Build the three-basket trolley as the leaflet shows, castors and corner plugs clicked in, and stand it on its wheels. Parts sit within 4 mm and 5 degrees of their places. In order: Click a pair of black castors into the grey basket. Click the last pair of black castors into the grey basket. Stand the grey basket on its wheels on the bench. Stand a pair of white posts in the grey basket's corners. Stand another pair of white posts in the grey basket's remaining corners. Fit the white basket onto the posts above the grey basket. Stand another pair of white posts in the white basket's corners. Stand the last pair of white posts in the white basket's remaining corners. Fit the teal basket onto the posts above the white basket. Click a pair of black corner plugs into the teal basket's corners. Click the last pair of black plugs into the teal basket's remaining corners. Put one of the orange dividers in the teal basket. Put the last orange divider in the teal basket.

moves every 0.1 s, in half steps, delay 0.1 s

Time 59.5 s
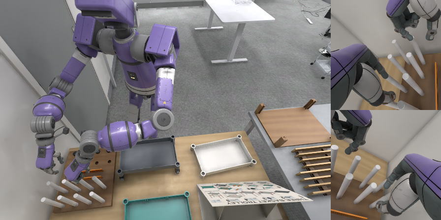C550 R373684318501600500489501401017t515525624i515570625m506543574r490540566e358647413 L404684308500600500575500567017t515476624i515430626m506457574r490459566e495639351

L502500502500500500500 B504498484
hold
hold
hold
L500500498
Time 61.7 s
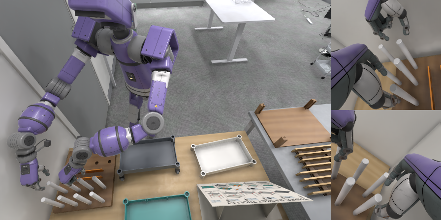C550 R361694304500600500512500401029t515517624i515577625m506543574r490540566e363640401 L395694308500600500580500560029t515484624i515423626m506457574r490459566e485642349

hold
R500526498t500505500i500496500 L502528498t500495500i499504499
R497552496t500506500i500495500 L501552496t500494500i499506499
R500558498i500495500 L502558498i500505500
R500536498t500504500i500495500 L500536498t500496500i500504500
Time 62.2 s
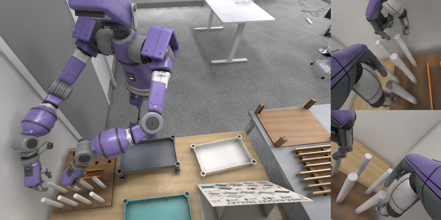C550 R360701304501600501512500401023t515521624i515574625m506543574r490540566e366641400 L396700308500600500580499560022t515479624i515426625m506457574r490459566e484643350

R498520500t500503500i500495500 L500520500t500497500i500504500
Rt500503500i500495500 Lt500497500i500505500
Rt500504500i500495500 L500502500t500496500
R500500500t500504500i500495500 Lt500496500i500504500
Rt500504500i500495500 Lt500496500i500505500
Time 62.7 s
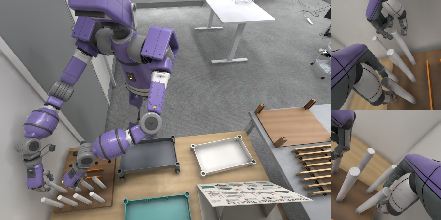C550 R360704304500600500512500401014t515526624i516567626m506543574r490540566e368641399 L396704308500600500580500560015t515475624i515431625m506457574r490459566e483645352

Rt500504500i500494500 Lt500496500i500505500
Rt500504500i500494500 Lt500496500i500505500
Rt499504500i500494500 Lt500496500i500505500
Rt500501500i500498499 Lt500496500i500505500
Rt500506498i501493497m500500499r500500499 Lt500498500
